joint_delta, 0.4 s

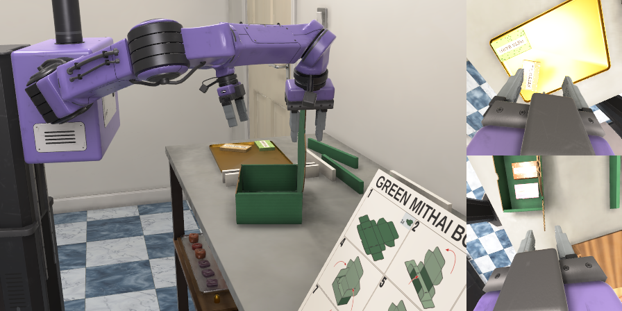R joints 117 42 64 82 -28 -90 -30, 575 -188 235, 0 31 -95, 100 -1 0, 43. L joints 150 94 27 98 -62 -88 3, 473 500 119, 23 -13 -96, -47 -88 0, 80. Torso joints 757. Base. Camera 347 -1395 539, 5 96 -27, 100 -6 -3

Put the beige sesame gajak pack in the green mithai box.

L503513510429520473417500 B500500500
